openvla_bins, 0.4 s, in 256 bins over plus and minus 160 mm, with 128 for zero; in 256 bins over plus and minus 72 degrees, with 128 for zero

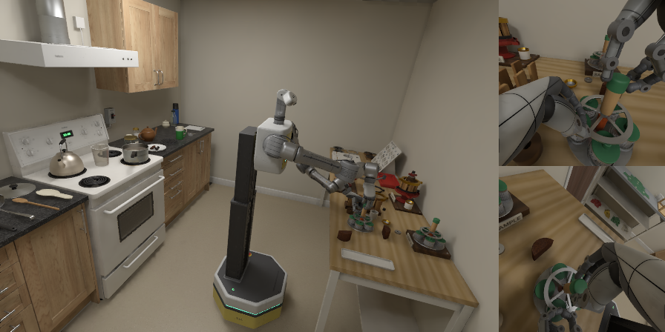R 731 246 1653, -3 80 60, -23 58 -78, 26, tips 14 25 134, 26 66 135, 6 68 135, -11 46 60. L 720 308 1737, -4 95 -32, -100 -7 -6, 0, tips 19 -44 118, 20 -56 121, 7 -49 68, -11 -47 60. Base. Camera 1772, 9 -92 -37

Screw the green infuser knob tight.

128 128 128 128 129 129 59 128 115 131 129 134 130 128 135 131 128 128 128 128 128 128 128 128 128 0 128 128 128 128 128 128 128 128 128 128 128 128 128 128 128
